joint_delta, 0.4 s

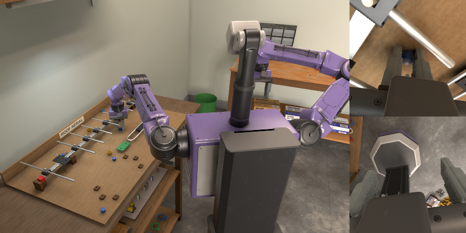R joints 151 51 60 117 -12 -115 95, 380 -189 300, 0 0 -100, 0 -100 0, 94. L joints 116 16 -15 60 26 -66 -7, 599 454 26, 0 0 -100, 0 -100 0, 19. Torso joints 645. Base. Camera -676 287 859, 85 -9 -52, -11 -99 -1

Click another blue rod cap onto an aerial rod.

L507500498505499497501481 B500500500
